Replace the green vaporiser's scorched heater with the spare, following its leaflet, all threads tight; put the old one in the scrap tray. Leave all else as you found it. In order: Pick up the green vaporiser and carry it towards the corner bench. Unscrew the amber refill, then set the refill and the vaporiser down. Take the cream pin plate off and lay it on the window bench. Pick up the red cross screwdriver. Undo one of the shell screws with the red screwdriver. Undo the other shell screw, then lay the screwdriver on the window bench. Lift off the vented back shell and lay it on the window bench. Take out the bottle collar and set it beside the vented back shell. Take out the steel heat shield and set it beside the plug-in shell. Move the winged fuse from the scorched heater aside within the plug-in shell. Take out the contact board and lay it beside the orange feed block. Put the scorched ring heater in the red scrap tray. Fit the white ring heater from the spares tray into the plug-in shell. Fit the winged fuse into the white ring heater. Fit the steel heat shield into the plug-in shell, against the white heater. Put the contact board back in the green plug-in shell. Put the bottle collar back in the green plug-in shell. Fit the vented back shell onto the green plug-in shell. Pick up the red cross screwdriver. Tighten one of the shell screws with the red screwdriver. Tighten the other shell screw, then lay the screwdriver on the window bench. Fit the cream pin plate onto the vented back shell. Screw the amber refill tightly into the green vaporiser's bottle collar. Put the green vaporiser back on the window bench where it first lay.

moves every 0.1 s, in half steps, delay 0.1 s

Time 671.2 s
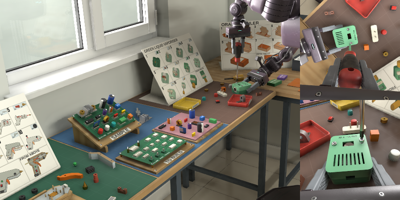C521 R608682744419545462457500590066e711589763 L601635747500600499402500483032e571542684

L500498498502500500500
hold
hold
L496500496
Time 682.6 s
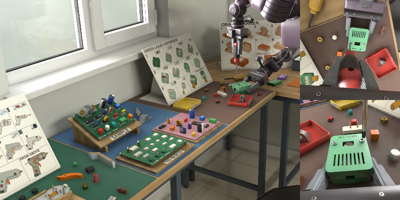C521 R608682744419545462457500590066e711589763 L601635749500600500563500422032e575535685

L498498496502394500500
L496498496500394500500
L498498498500392500500e494528506
L498498498500392500500e500512504
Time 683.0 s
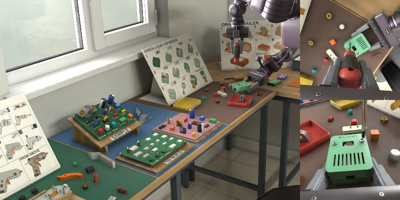C521 R608682744419545462457500590066e711589763 L600635749500600500600500494032e571542685

L498500496500392500500e504504504
L498498494500392502500e502504502
L498498494502392500500e500500500
L498498496502392500500e500502500
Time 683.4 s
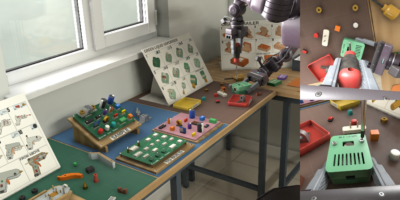C521 R608682744419545462457500590066e711589763 L600635749500600500571500570032e571542684

L498498496500392500500e502504502
L500498494500394500500e504500502
L500498494500394500500e504498502
L500498494500392500500e504498502
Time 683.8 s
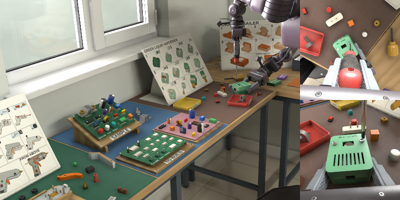C521 R608682744419545462457500590066e711589763 L600635748500600500497500600032e570541684

L500498494500392500500e504498502
L502498494500392500500e502508504
L502498496500392500500e502504502
L500500496500392500500e502504502
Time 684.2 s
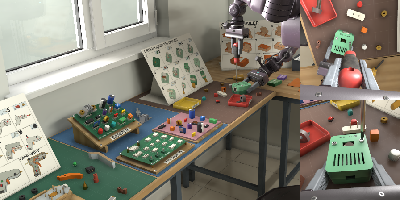C521 R608682744419545462457500590066e711589763 L600635748500600500424500565032e570541684

L502498496500400500500e504500502
L500498498500438500500
L500498498
hold
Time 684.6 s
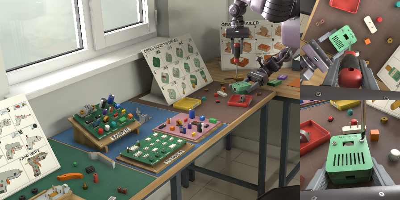C521 R608682744419545462457500590066e711589763 L600635748500600499402500522032e571542684

L500498496502500500500
hold
hold
L498502496
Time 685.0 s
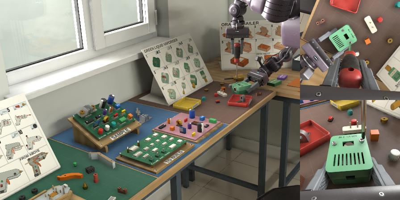C521 R608682744419545462457500590066e711589763 L601635748500600500402500522032e570542684

L498504494
L498506494
L498508496500506500500
L498508496500546500500
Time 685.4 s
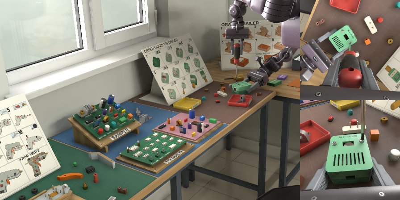C521 R608683744419545462457500590066e711589763 L600636747500600500403500523032e570542684

L498508496500588502500e518478505
L498508496500604502500e522472506
L498504498500608500500e520474504
L498504498500610500500
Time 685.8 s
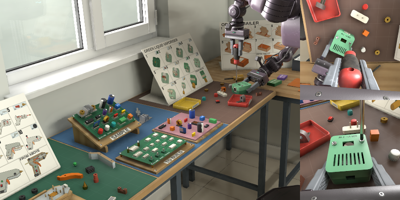C521 R608683744419545462458500591066e711589763 L600637747500600500444500583032e573536684

L498504500500610500500
L498502500500608500500
L498502498500608500500e530472504
L500504498500610500500e524482506
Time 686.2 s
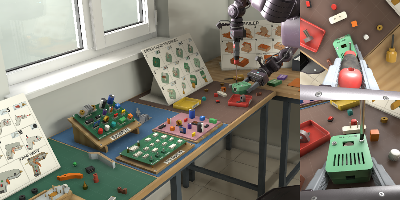C521 R608683744419545462458500591066e711589763 L599637748501600499523501597032e578530684

L500504498502610502500e512498507
L500504498502608502500e504508506
L498504500500608500500e504508504
L498504500500610500500e508504507
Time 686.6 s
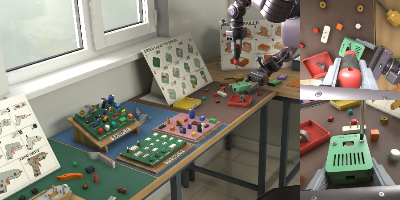C521 R608683744419545462458500591066e711589763 L600637748500600499588500548032e579529684

R500498498 L500504498502610502500e506504506
L502504498502608502500e502508504
L500504498502608500500e502508504
L500504498502608500500e504504504
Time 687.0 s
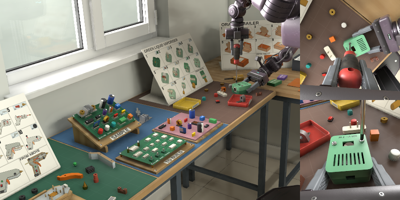C521 R608683744419545462458501591066e711589763 L600637749500600499594499467032e580529685

L500504498502608500500e506502504
L500504498502610500500e504504504
L502504496502608500500e498508504
L502504496502608500500e498508504
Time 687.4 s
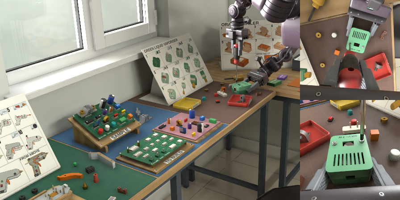C521 R608683744419545462458501591066e711589763 L601637748500600499540499408032e580529685

L500504496502610500500e506500502
L500504496502610500500
L500504496502600500500
L500504496502562500500
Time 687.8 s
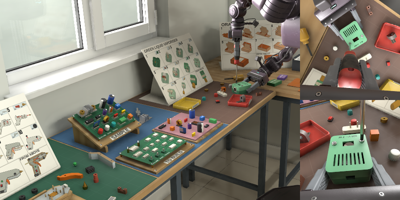C521 R608683744419545462458501591066e711589763 L601637748500600499461499408032e583526685

L500504498502522500500
hold
hold
L500496498
L500488498502492500500
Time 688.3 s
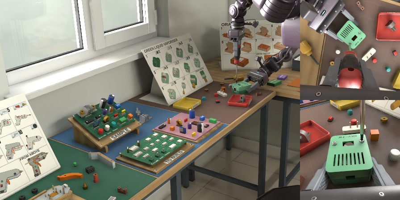C521 R608682744419545462458501591066e711589763 L601637748500600499452499412032e584525684

L500488498502454500500
L500494498502414500500
L500498500500396500500
L498498498500392500500
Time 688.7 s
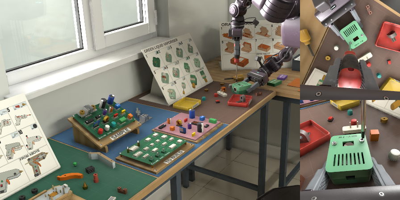C521 R608682744419545462457501590066e711589763 L601635748500600500495500400032e579528684

L498498498500392502500
L500498498500392500500
L498498498502394500500
L496498498502394502500
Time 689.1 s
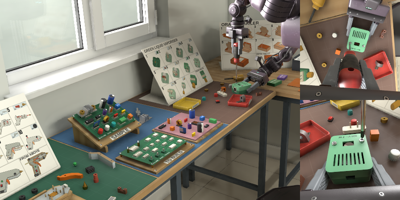C521 R608682744419545462457501590066e711589763 L601635749500600499563500423032e575534684

L498498496500392500500
L500500496500392500500
L498500496500392500500e494524504
L498498496500394500500e498510502
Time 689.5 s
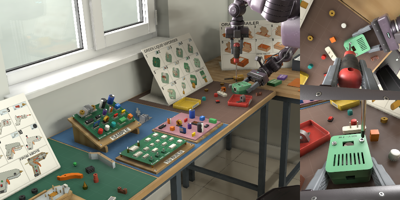C521 R608682744419545462457501590066e711589763 L600636749500600500600500505032e571542684

L498496496502394500500e502502502
L498498496502392502500e502504502
L498498494500392500500e502502502
L500498494500392500500e502502502
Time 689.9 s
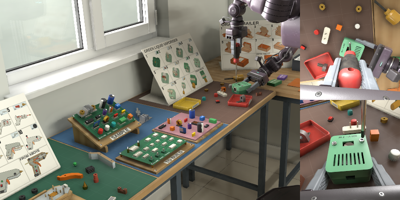C521 R608682744419545462457501590066e711589763 L600635748499600500564500577032e570542684

L500498494500392500500e502502502
L500498494500392500500e502502502
L500498494500392500500e504500502
L500500494500392500500e504500502
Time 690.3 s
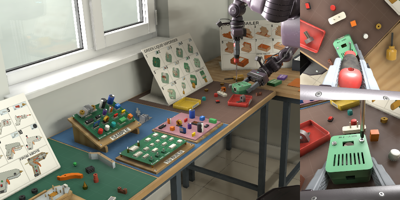C521 R608682744419545462457501590066e711589763 L600635748500600500486500599032e570542684

L500498496500392500500e504500502
L502496496500392500500e502504502
L502498496500392500500e504504504
L502498496500400502500e502504502
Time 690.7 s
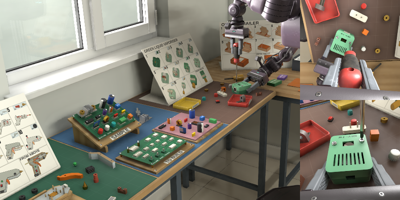C521 R608682744419545462457501590066e711589763 L600635747500600499423500564032e570542684

L502498496502438500500
hold
L498498496500498500500
hold
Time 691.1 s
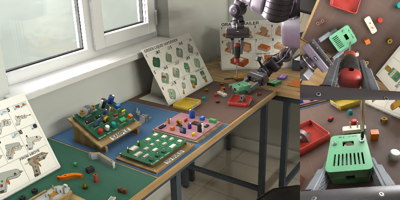C521 R608682744419545462457501590066e711589763 L600635747500600500402500521032e570542684

L500500498500500500500
L500502496
L500506496
L500508496
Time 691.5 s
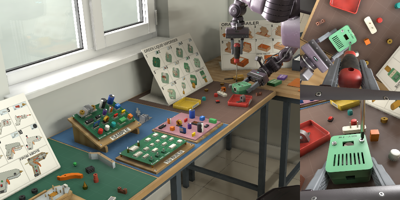C521 R608682744419545462457501590066e711589763 L600636747500600500402500521032e570543684

L500508496500506500500
L500506498500546500500
L498506498500588500500e512482503
L498506498500606500500
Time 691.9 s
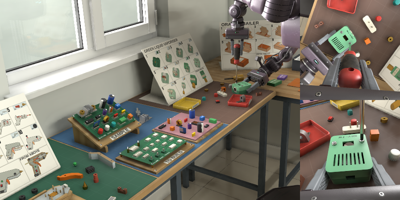C521 R608683744419545462458501591066e711589763 L600637747499600499410500544032e571541684

L496504498500608500500e518472501
L498504498500608500500
L498504498500610500500
L498504498502610500500e524472504
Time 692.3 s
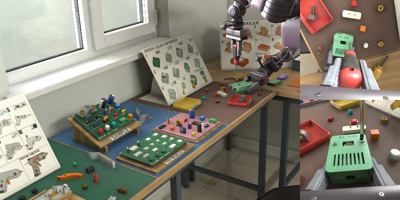C521 R608683744419545462458501591066e711589763 L600637748500600499471501596032e575535684

L498504498502610500500
L498504498500608500500
L500504498500608502500e520490505
L500504498502610502500e508502505
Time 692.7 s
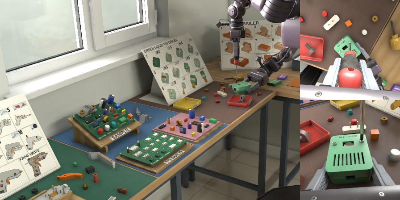C521 R608683744419545462458501591066e711589763 L600637748501600499551500586032e579529684

L500504498502610500500e502508506
L498504500500608500500e502508506
L500504500500608500500e502510506
L500504498502610500500e502506504
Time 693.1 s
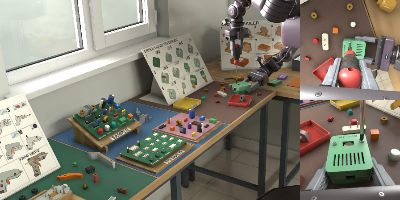C521 R608683744419545462458501591066e711589763 L600637749500600499598500520032e579530685

L500504498502610500500e502504502
L500504498502608500500e504504504
L500504498502608500500e504504504
L500504496502610500500e500508504
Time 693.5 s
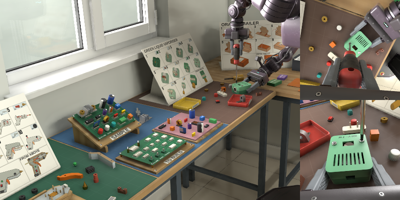C521 R608683744419545462458501591066e711589763 L600637749500600499581499441032e580529685

L502504496502610500500e500506502
L500504496502608500500e502502502
L500504496502608500500e500504502
L500504496502610500500
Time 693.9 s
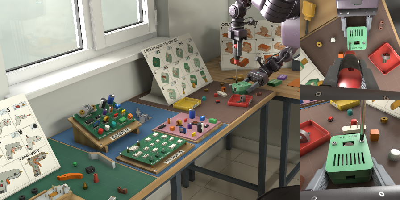C521 R608683744419545462458501591066e711589763 L601637748500600499521499402032e580529685

L500504496502602500500
L500504496502562500500
L500504498502522500500
hold
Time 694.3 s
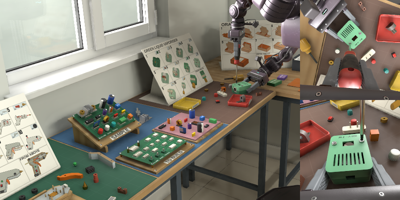C521 R608683744419545462458501591066e711589763 L601637748500600499454499411032e583526685

hold
L500496498
L500488498502492500500
L500488498502454500500
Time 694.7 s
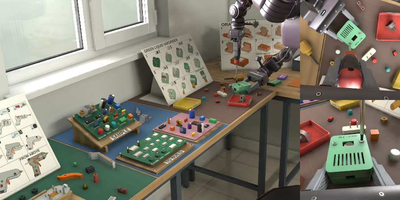C521 R608683745419545462458501591066e711589763 L601637748499600499454499411032e583526685

L500494498502414500500
L498498498502396500500
L498498498500392500500
L498498498500392500500
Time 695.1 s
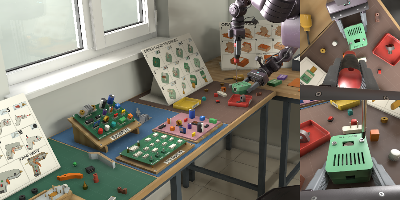C521 R608682744419545462457501590066e711589763 L601636748500600500527500404032e577531684

L498498498500392500500
L498498498502394500500
L498498498502394500500
L498498498500392500500
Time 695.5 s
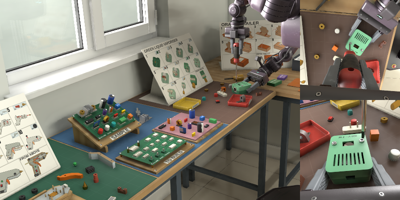C521 R608682744419545462457501590066e711589763 L600635749500600500589500455032e572538684

L498500496500392500500
L498500496500392502500e498518504
L498498496500392500500e504504504
L498496496500394500500e502498500
